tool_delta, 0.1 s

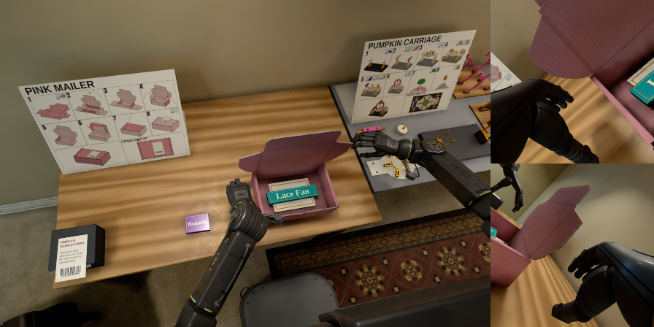R 423 817 447, -63 76 18, -72 -65 22, 48, tips 13 9 105, 18 70 105, 3 70 105, -11 70 102, -23 71 92. L 43 814 267, -1 100 7, 16 7 -98, 77, tips 12 6 105, 18 -84 105, 3 -84 105, -11 -84 102, -23 -83 88. Base. Camera 925, 6 90 43, 100 -6 0

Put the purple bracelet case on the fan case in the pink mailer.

R500500500t500500500i500500500m500500501r500500500l500500500 L427511505494500501499t500499500i500500500m500501500r500500500l500499499 B500500500
